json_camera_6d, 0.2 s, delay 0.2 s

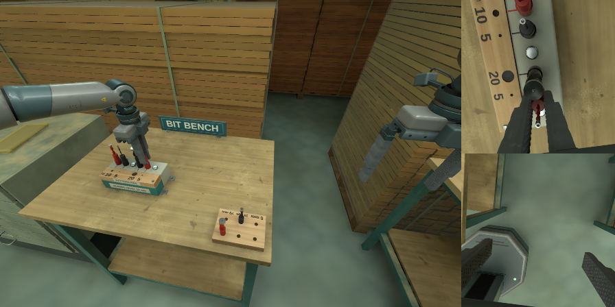R 377 58 434, 0 77 64, 98 11 -14, 128. L -329 19 736, 0 77 64, 18 -63 76, 16. Base. Camera 602, 0 -77 -64
{"right": {"position": [0.377, 0.058, 0.434], "rotation": [0.179, -0.627, 0.758, 0.984, 0.113, -0.139], "gripper": 0.128}, "left": {"position": [-0.329, 0.019, 0.736], "rotation": [-0.983, -0.120, 0.139, 0.184, -0.629, 0.756], "gripper": 0.016}, "base": [0.000, 0.000, 0.000]}

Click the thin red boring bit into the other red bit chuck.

{"right": {"position": [0.377, 0.058, 0.434], "rotation": [0.179, -0.627, 0.758, 0.984, 0.114, -0.139], "gripper": 0.128}, "left": {"position": [-0.328, 0.032, 0.747], "rotation": [-0.983, -0.120, 0.139, 0.184, -0.628, 0.756], "gripper": 0.000}, "base": [0.000, 0.000, 0.000]}
